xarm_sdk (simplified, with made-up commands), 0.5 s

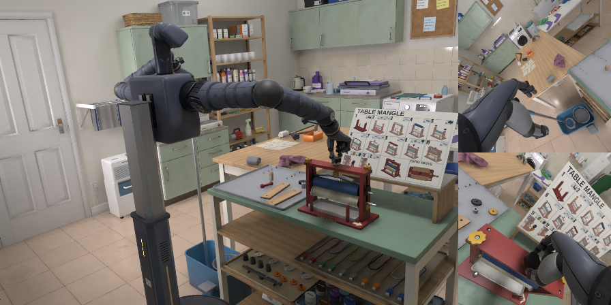R 455 -557 248, -1 0 -100, 100 3 -1, 18, tips 14 24 124, 15 69 125, 6 44 67, -10 40 59, -21 39 54. L 411 345 512, 0 1 -100, -100 0 0, 75, tips 15 -2 125, 24 -92 125, 6 -92 126, -10 -40 66, -21 -40 59. Base. Camera -816 -1355 701, 63 73 -26, 74 -67 -8
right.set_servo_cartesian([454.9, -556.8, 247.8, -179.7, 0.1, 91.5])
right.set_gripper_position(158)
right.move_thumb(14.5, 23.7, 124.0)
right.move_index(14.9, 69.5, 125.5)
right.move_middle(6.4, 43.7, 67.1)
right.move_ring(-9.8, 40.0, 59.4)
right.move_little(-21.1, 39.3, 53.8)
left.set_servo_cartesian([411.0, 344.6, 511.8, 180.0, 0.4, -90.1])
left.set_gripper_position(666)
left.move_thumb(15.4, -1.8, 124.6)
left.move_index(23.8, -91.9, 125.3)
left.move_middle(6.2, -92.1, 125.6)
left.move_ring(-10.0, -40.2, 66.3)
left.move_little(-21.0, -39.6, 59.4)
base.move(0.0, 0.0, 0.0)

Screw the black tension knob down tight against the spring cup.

right.set_servo_cartesian([454.6, -556.3, 248.6, -179.8, 0.2, 56.4])
right.set_gripper_position(27)
right.move_thumb(17.2, 40.7, 119.8)
right.move_index(17.7, 49.7, 120.0)
right.move_middle(6.4, 44.7, 63.0)
right.move_ring(-9.7, 41.3, 56.7)
right.move_little(-21.0, 40.2, 52.2)
left.set_servo_cartesian([410.5, 345.2, 511.8, 180.0, 0.4, -90.1])
left.set_gripper_position(667)
left.move_thumb(15.4, -1.7, 124.6)
left.move_index(23.8, -91.9, 125.2)
left.move_middle(6.2, -92.2, 125.6)
left.move_ring(-10.0, -40.3, 66.0)
left.move_little(-21.4, -39.5, 58.7)
